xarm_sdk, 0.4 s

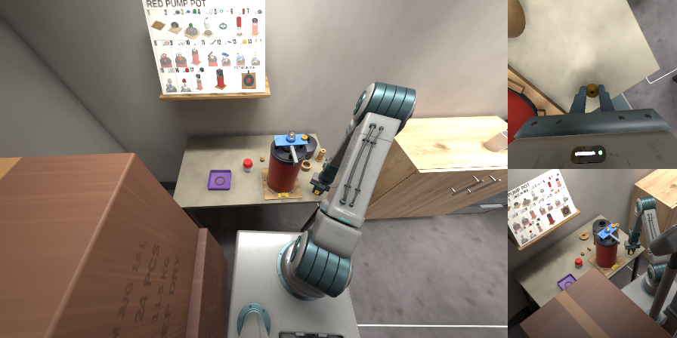R 432 -165 715, 0 1 -100, -49 -87 -1, 23. Base. Head 2 54. Camera -4 153 1512, 58 2 -81, 4 -100 0
arm.set_servo_cartesian([432.3, -164.6, 714.7, -179.6, 0.3, -29.2])
arm.set_gripper_position(174)
base.move(0.0, 0.0, 0.0)
head.move(2.2, 54.3)

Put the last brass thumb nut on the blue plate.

arm.set_servo_cartesian([430.4, -161.6, 788.3, -180.3, 0.4, -28.7])
arm.set_gripper_position(137)
